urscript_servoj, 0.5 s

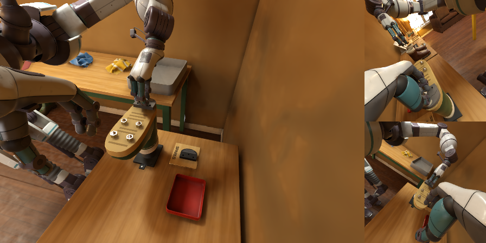R joints 18 93 36 119 131 -83 -44, 484 -374 395, 0 0 -100, 17 99 0, 76, tips 21 10 154, 30 106 155, 6 106 154. L joints 153 35 -116 118 134 -43 -39, 543 -46 300, 0 2 -100, 19 98 2, 10, tips 21 -44 152, 33 -73 153, 8 -75 153. Torso joints 388. Camera 699 -570 632, -2 77 -64, 100 6 5
servoj([0.3192, 1.6179, 0.6282, 2.0821, 2.2851, -1.4466, -0.7755]) # right
rq_move(92) # right
set_thumb([0.021, 0.010, 0.154]) # right
set_index([0.030, 0.106, 0.155]) # right
set_middle([0.006, 0.106, 0.154]) # right
servoj([2.6770, 0.6102, -2.0175, 2.0611, 2.3394, -0.7511, -0.6849]) # left
rq_move(235) # left
set_thumb([0.021, -0.044, 0.152]) # left
set_index([0.033, -0.073, 0.153]) # left
set_middle([0.008, -0.075, 0.153]) # left
set_torso([0.388])

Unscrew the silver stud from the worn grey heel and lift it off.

servoj([0.3170, 1.6199, 0.6265, 2.0805, 2.2842, -1.4455, -0.7781]) # right
set_thumb([0.022, 0.010, 0.154]) # right
servoj([2.9657, 0.5215, -2.2962, 2.2358, 1.8862, -0.3855, 0.2802]) # left
rq_move(255) # left
set_thumb([0.024, -0.056, 0.149]) # left
set_index([0.032, -0.071, 0.152]) # left
set_middle([0.008, -0.069, 0.151]) # left
